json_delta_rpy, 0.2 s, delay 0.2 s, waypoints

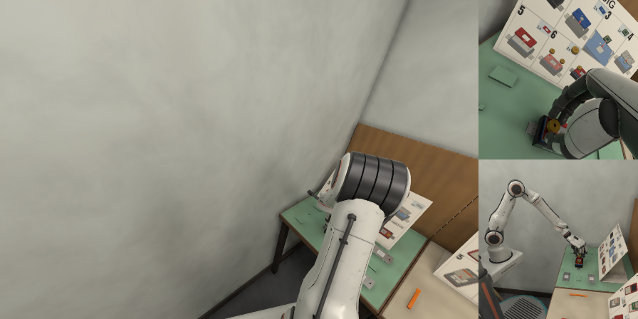R 472 -439 65, -1 -4 -100, 23 -97 4, 23, tips 21 43 177, 33 88 178, 9 87 178, -14 57 93, -30 56 84. Base. Camera 28 139 840, 82 -14 -56, -17 -99 0

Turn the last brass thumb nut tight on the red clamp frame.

{"arm": {"position": {"x": 0.0, "y": 0.5, "z": 0.7}, "rotation": {"roll": 0.4, "pitch": -0.6, "yaw": 3.5}, "grip": 0.11, "thumb": {"thumb_x": 1.0, "thumb_y": 7.0, "thumb_z": -1.0}, "index": {"index_x": 0.2, "index_y": -3.8, "index_z": -0.7}, "middle": {"middle_x": -0.2, "middle_y": -4.4, "middle_z": -1.4}, "ring": {"ring_x": 0.0, "ring_y": -0.2, "ring_z": -1.8}, "little": {"little_x": 0.0, "little_y": 0.0, "little_z": -1.8}}, "base": {"forward": 0.5, "left": 0.1, "turn_left": 0.0}}
